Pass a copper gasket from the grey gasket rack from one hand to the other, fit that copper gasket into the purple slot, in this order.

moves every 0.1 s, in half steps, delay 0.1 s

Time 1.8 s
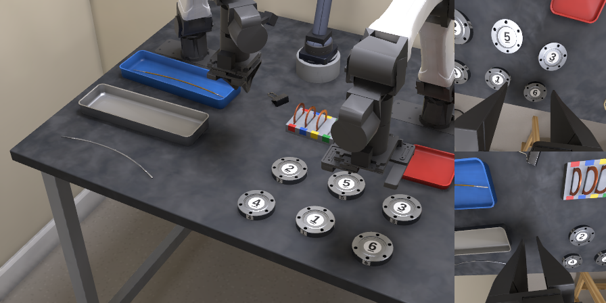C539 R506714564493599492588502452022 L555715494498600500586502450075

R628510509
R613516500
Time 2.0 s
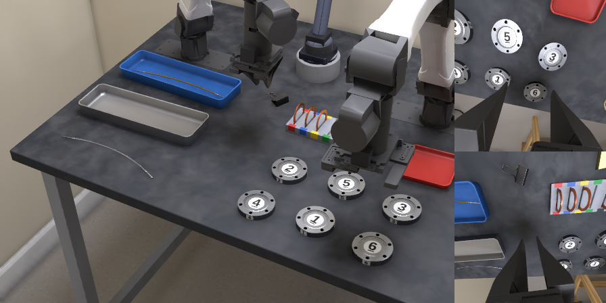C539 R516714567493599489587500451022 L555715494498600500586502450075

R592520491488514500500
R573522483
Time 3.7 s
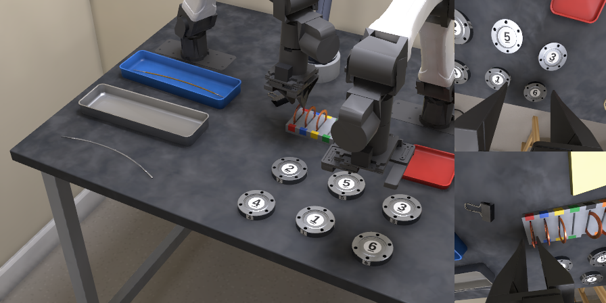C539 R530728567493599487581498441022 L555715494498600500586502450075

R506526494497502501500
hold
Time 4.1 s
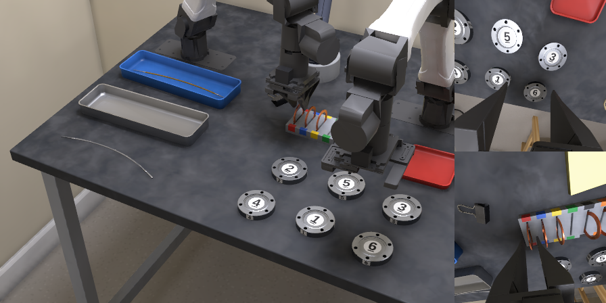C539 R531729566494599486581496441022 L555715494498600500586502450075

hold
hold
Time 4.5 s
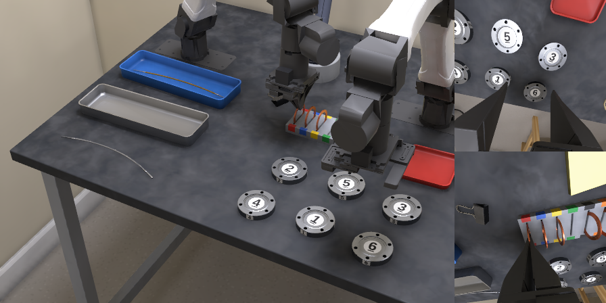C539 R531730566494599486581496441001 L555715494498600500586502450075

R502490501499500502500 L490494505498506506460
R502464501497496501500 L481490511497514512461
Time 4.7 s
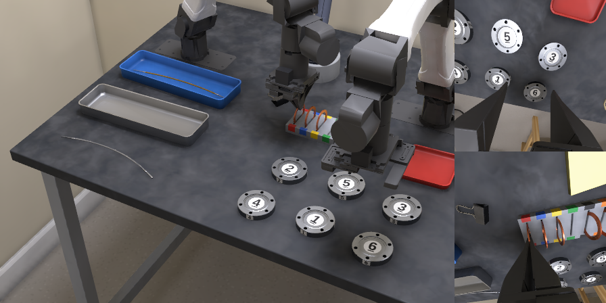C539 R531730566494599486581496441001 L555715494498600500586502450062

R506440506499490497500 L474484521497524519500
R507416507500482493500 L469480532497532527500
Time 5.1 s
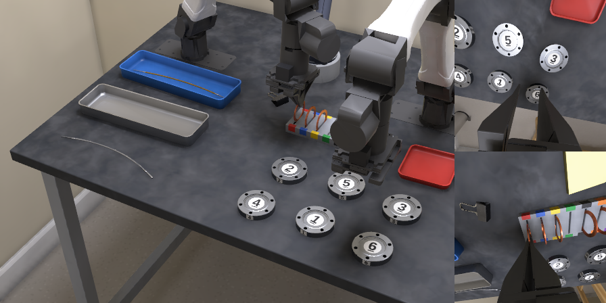C539 R531725566495599485582496443001 L553715497494600502582506444034

R494426501495458482500 L457464548494552542500
R497446498490452479500 L457468551494554542500
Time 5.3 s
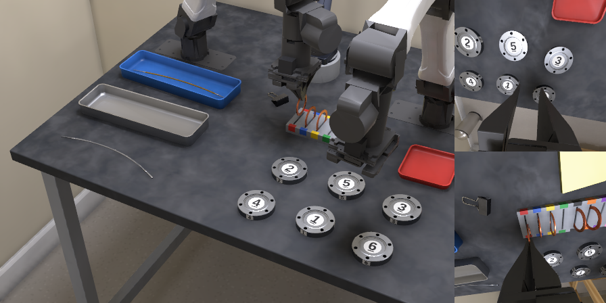C539 R531720565498599484586494449001 L552713500487599503576512436034

R495458492488448475500 L458472554493554543500
R499468487483446472500 L458474554493554543500
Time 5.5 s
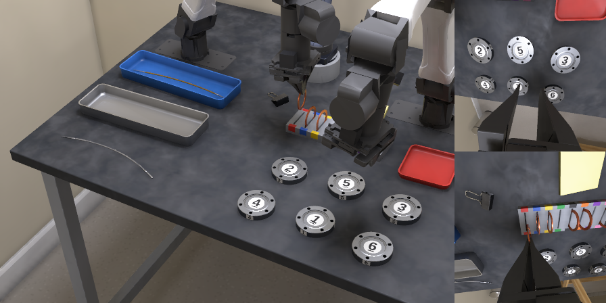C539 R531717565503599484590490457001 L550712504480598505568517428034

R501476484481444471500 L459474552492554545500
R503476481476444470500 L458472549490554544500
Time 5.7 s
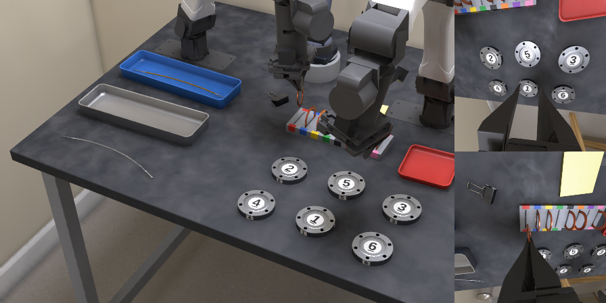C539 R530716565509598482593486467001 L548710508474596508558522422034

R505472477472442470500 L458472549489556546500
R505468474468442469500 L459472552488556544500
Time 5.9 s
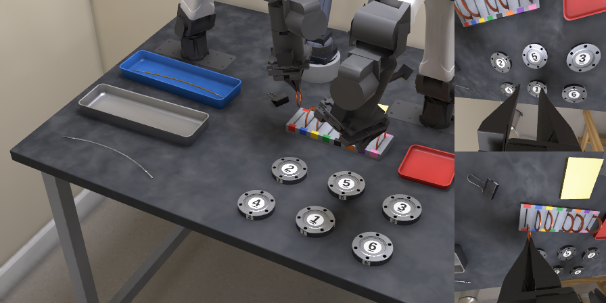C539 R529717564515597481596481478001 L547709512467594510547526416034

R504466472464442471500 L461472553487554546500
R505466470463444473500 L462472554487554546500
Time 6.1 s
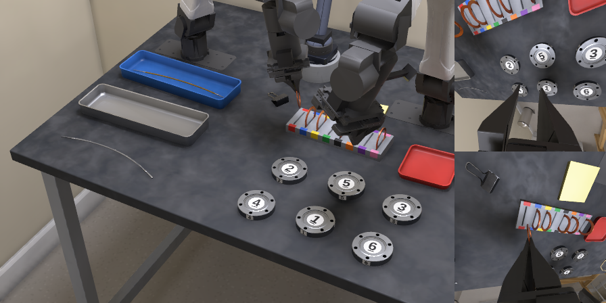C539 R528716563523595479596475490001 L545708515461591513535528411034

R504466469462444475500 L464474555485552548500
R503466471459446475500 L465474554485552548500
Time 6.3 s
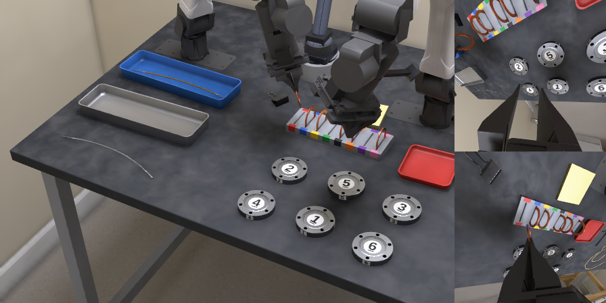C539 R528715562529592476595470503001 L543706519455588516523529407034

R500466471458446477500 L466476556485552548500
R499466473457448479500 L466474556485552548500
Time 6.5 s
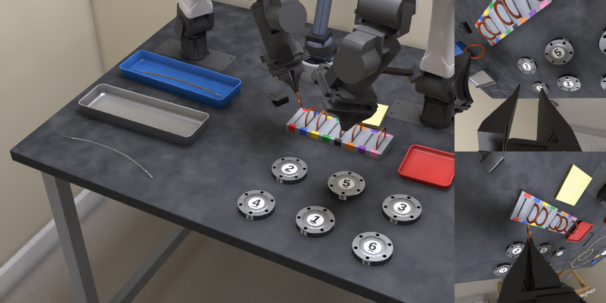C539 R528714560536589473593467515001 L542705523449584519511528405034

R500462471454448479500 L466474556483552548500
R500462471452448483500 L467474557483550548500
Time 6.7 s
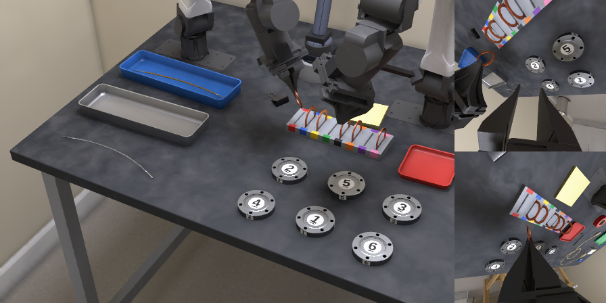C539 R527713559542586471590466527001 L541704527445580523498527404034

R500462471449450483500 L470474557482548550500
R499462473448450485500 L472474558482548550500
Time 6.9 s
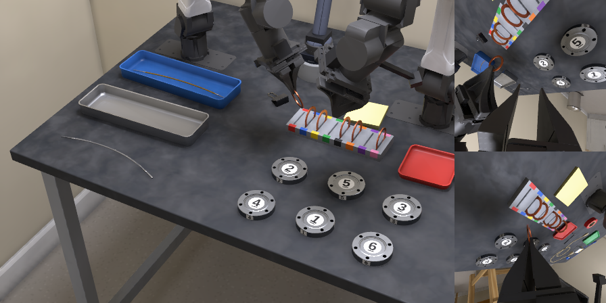C539 R526712557547582468586466539001 L540703531440576527486523404034

R498460470448452485500 L473474556480548552500
R498460470447454487500 L473472556480548552500
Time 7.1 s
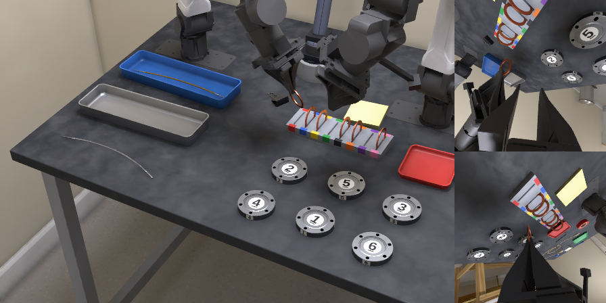C539 R526711556552578466581468550001 L539702535436571530475518405034

R496458469444454487500 L475472553482544550500
R495456471443456489500 L475472548484540547500
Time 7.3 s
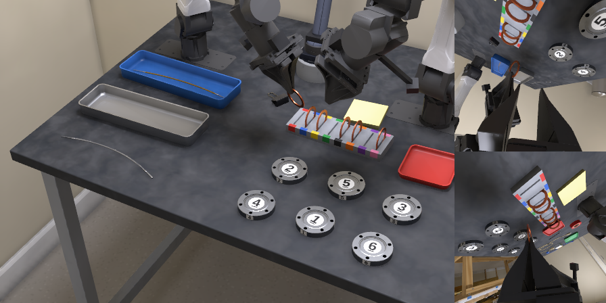C539 R525710555557574464575472560001 L538701539433566534465512407034

R496454473442456491500 L478476541485534541500
R497452472442458491500 L482480531488528533500
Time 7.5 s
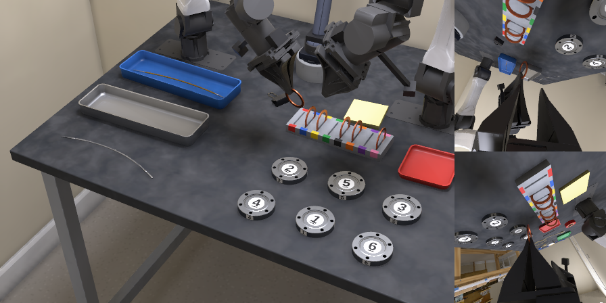C539 R524709553561569462569477569001 L537699542430561538456506410034

R496452473443460492500 L486484522491520525500
R496454476447464494500
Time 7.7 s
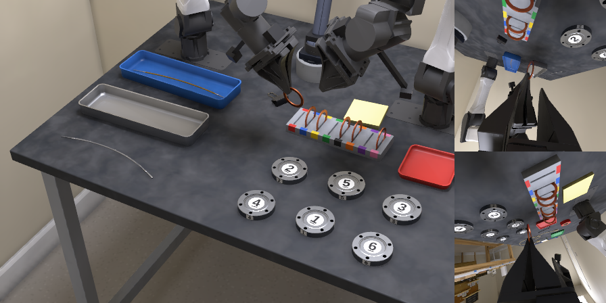C539 R523707552565565460563484576001 L537699544429558541451502413034

R499458480453470495500
R500462486460476495500
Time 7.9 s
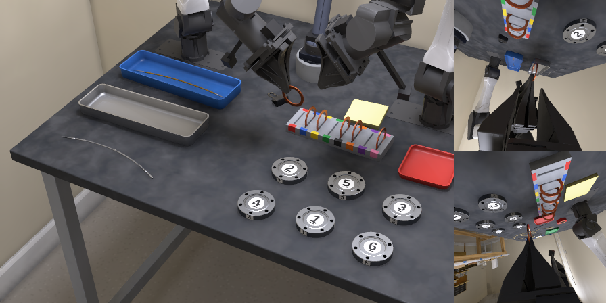C539 R522706550568560459557491581001 L536698545429556542450500414034

R502466489470482495500
hold
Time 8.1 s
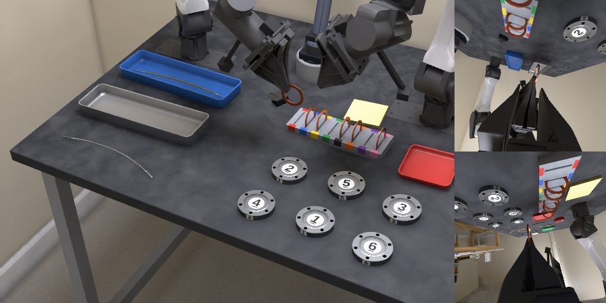C539 R523705550570558458553497585001 L536698545429556542449500414034

hold
hold
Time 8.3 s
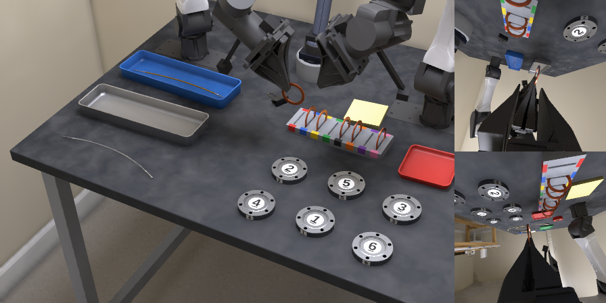C539 R523704549571556458551500586001 L536698545428556542449500414034

L490504501494502506500
R500480500 L485514497489498502488
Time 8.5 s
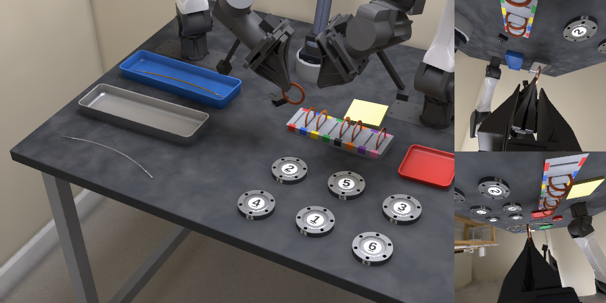C539 R523704549571556458551500586001 L536698545428556542449500414034

L472524496485496505500
R500480500491496496500 L460532495484494506500
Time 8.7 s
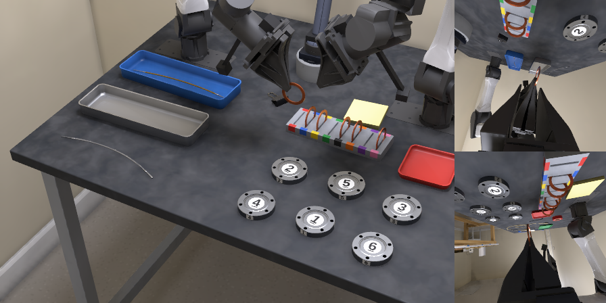C539 R523704549572556458551500586001 L535699545429556542448499414022

L449540493485494505500
L445544493489492502500
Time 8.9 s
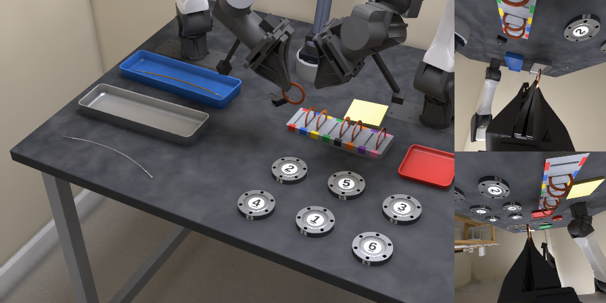C539 R523704549572556458551500586001 L533701547429556542448497415022

L449536490
L460530488
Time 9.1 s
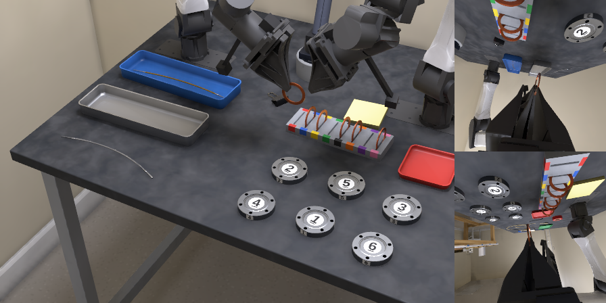C539 R523704549572556458551501586001 L530704548428557541448495415022

L471524486
hold
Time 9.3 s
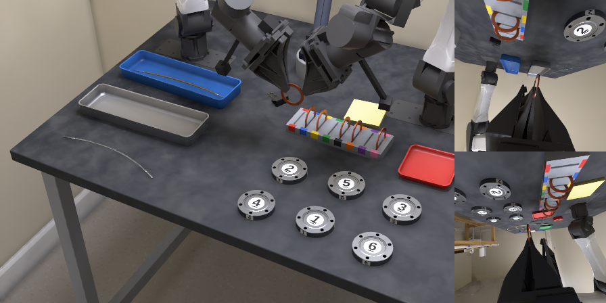C539 R522705549571556457552500586001 L528705547428557539449494414022

hold
L487516491
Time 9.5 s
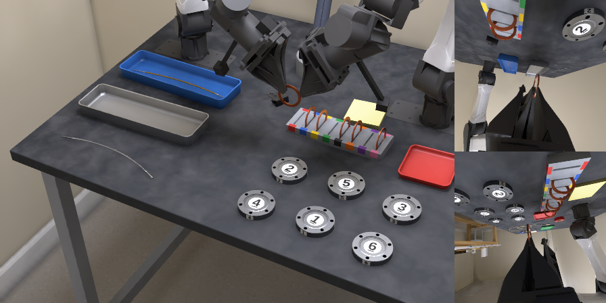C539 R521705549570557457552500585001 L528705547427557538450494414022

L487514491
L483504486492502502500
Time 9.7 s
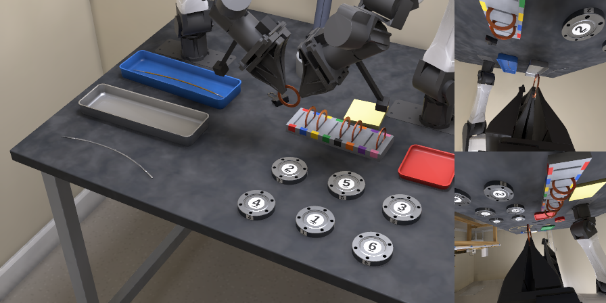C539 R521705549570557457552500585001 L527705547427557538450494413022

L477494480487504506500
L471492479486506507500
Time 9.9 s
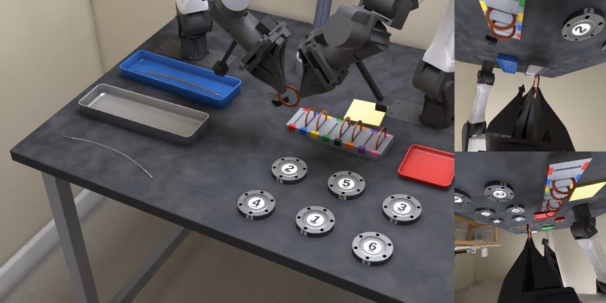C539 R521705549570557457552500585001 L527706547427557538450494413022

L466492475
L465492477485506509500
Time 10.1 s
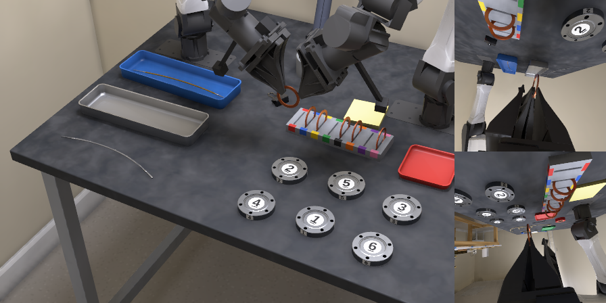C539 R521705548569557456553501585001 L527706546427557538450494414022

L464494479
hold
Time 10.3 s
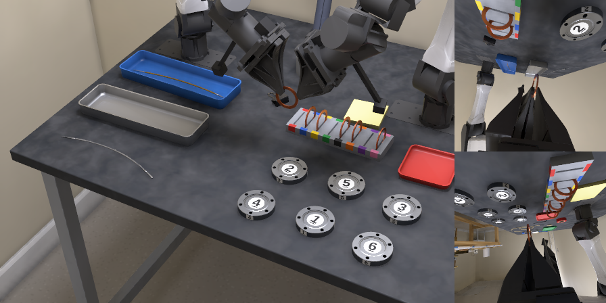C539 R520705548569558456553501585001 L526706546428557539449494414022

hold
hold
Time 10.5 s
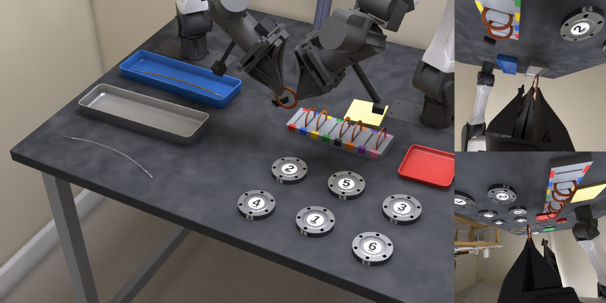C539 R520706548568558456554501584001 L526706546428557539449494414022

hold
L473490480486504507500
L474492481
L470494480
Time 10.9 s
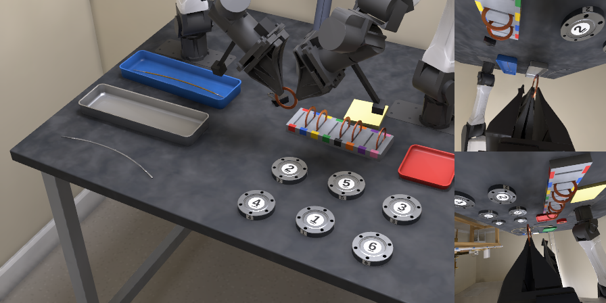C539 R520706548568558456554501584001 L526706546428557539449494414022

L469494482486504507500
L469494482486504507500
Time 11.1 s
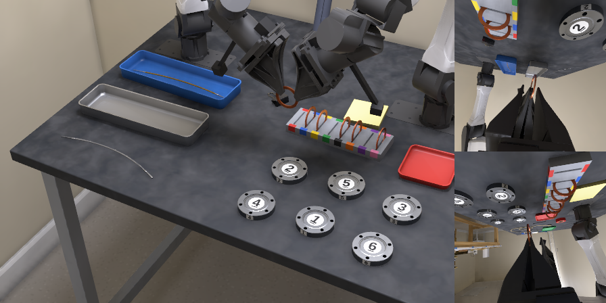C539 R521705549570557457552500585001 L525707546428558539448493415022

L469492482
L472492481487504508500
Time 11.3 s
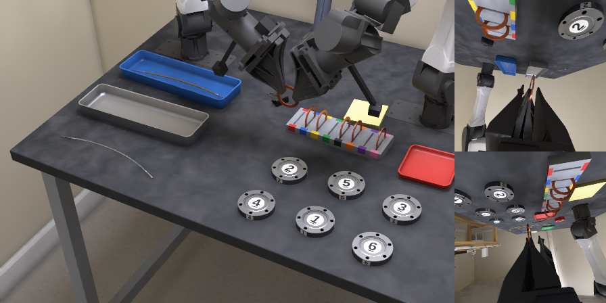C539 R521705549570557457552500585001 L524707546428558539447492415022

hold
L478490483
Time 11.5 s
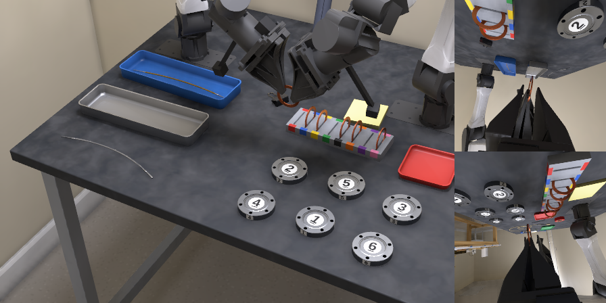C539 R521705549571556457552500585001 L523707546428558539447491416022

hold
L481488485491502506478
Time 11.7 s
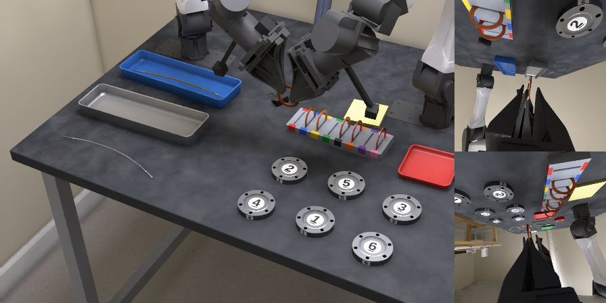C539 R521705549571556457552500585001 L523707545428558539447491416022

hold
hold
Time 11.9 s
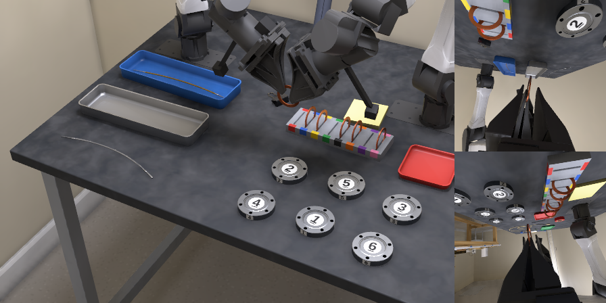C539 R521705549571556457552500585001 L523707545428558539446490416010

L481488485
R516472505490492493529
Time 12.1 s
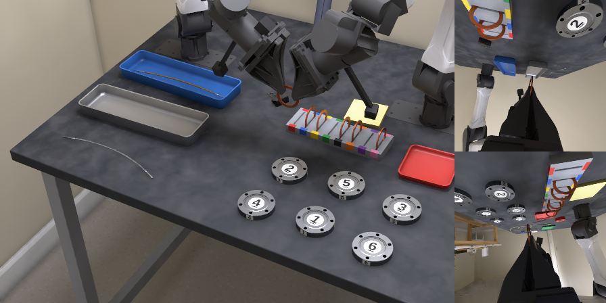C539 R521705548570557456552501585001 L523707545428558539446491416002

hold
hold
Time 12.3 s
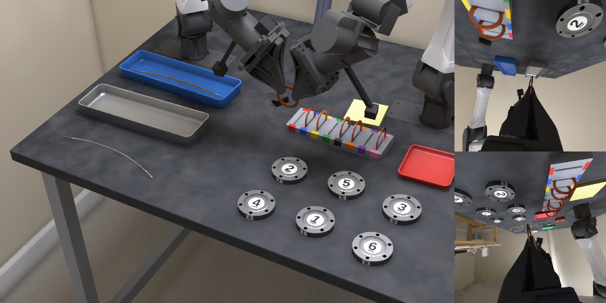C539 R521705548570556457552500585016 L523707545428558539446491416002

hold
R511474505 L484490487
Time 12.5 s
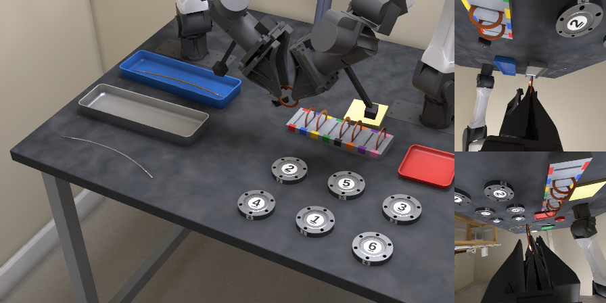C539 R521705548571556457552500585030 L523707545428558539446491416002

R498474511495494497500 L493494493496498499500
R482470520497496498500 L504498501502494494500
R461460527 L511494502504488491500
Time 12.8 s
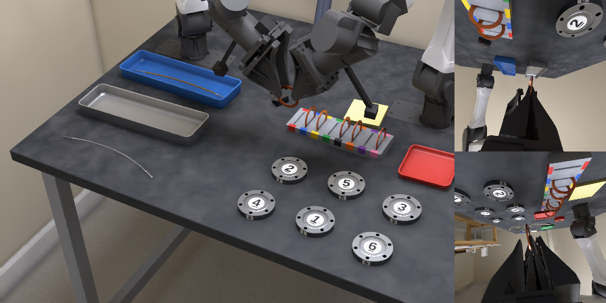C539 R521704548571556457552500586030 L523707545428558539446491416002

R440450537 L519492503504482486500
R416450545500496500500 L528492504507476478500
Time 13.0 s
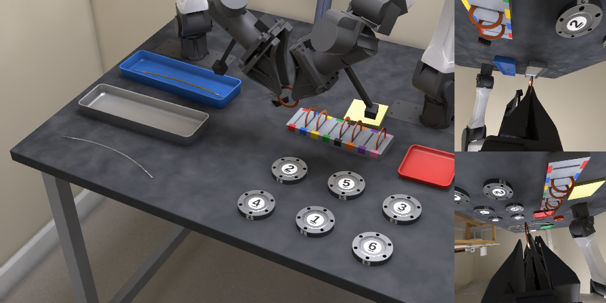C539 R519703549571556457552501586030 L523707545429558539448492415002

R403458556 L536496507509470472500
R406472567504494501500 L543500507512464467500
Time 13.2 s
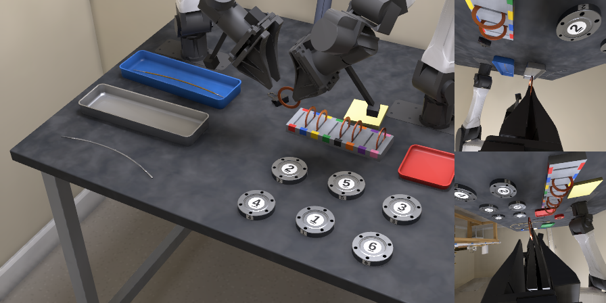C539 R512699551570555455553502585030 L524708545429560537451495413002

R415482576506492499500 L547504505514460464500
R435488574507490497500 L549504501514456461500
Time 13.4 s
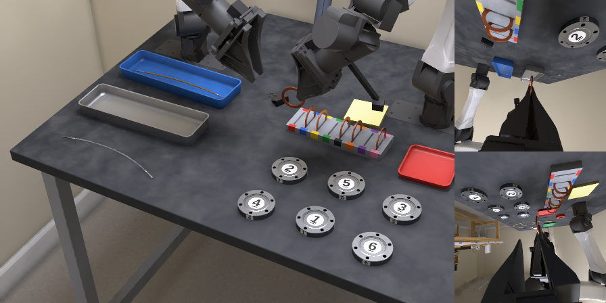C539 R504697553569556454555502584030 L527708546431564534457501410002

R456496567 L552504501515454459500
R480504556 L552502501512452460500
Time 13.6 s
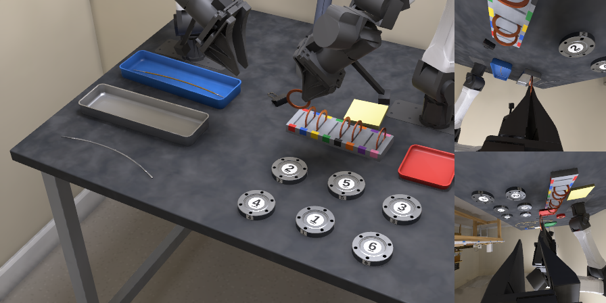C539 R498695557569556453555503584030 L530710546434569530465508407002

L552500501512452460500
L554498502511450462500
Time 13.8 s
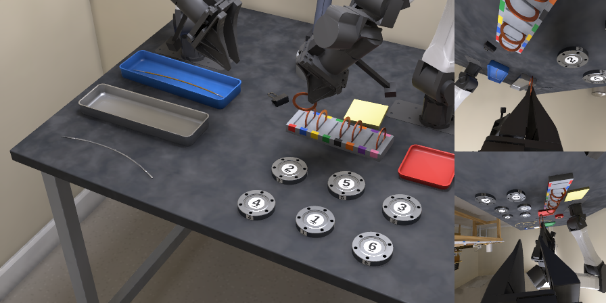C539 R496696559569556455553501585030 L533711546438574527475514404002

L554496502508450462500
L554494502507448464500
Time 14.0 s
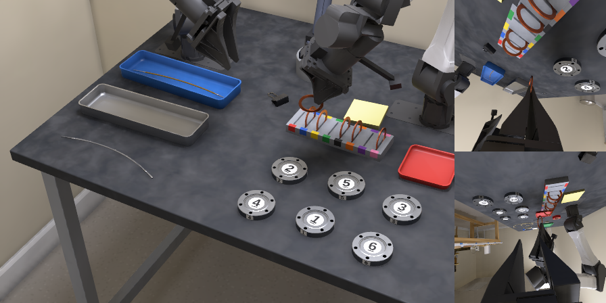C539 R496696560570557457552500585030 L536712546442578523487518403002

L554490502505448463500
L555488500504446464500
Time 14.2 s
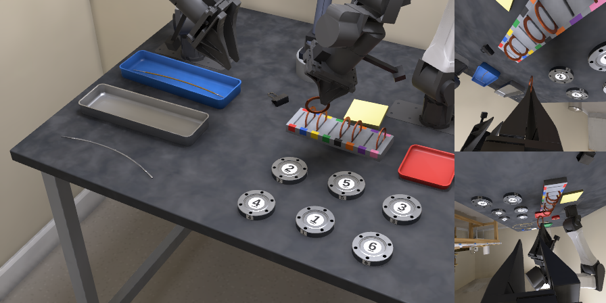C539 R496696561570557457552500586030 L539713547446582519498521402002

L554488497503446466500
L556488498501446465500
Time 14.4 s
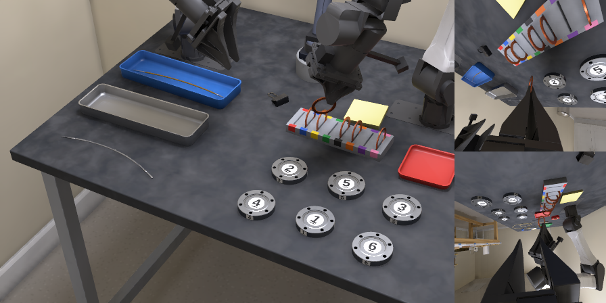C539 R496696561570557457552500586030 L542713546451586515511522403002

L557486501500446467500
L557484501498444467500
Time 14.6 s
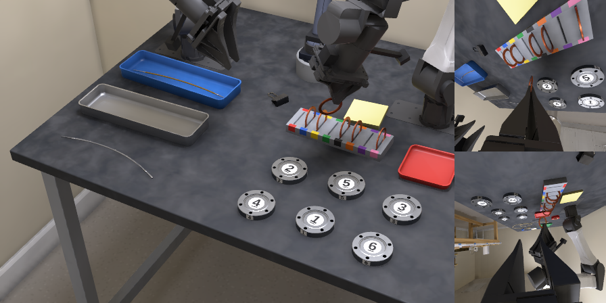C539 R496696561570557457552500586030 L545713546456589510523522405002

L557484501496444469500
L557482501494444470500
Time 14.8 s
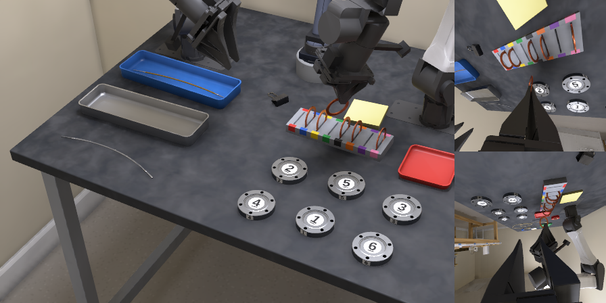C539 R496696561570557457552500586030 L549713547462592506535521409002

L557480501493442471500
L555480500490442472500
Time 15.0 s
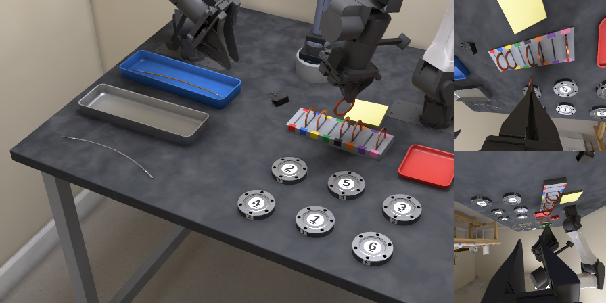C539 R496696561570557457552500586030 L552713547468595502547517413002

L556482498490442472500
L560496499490442472500
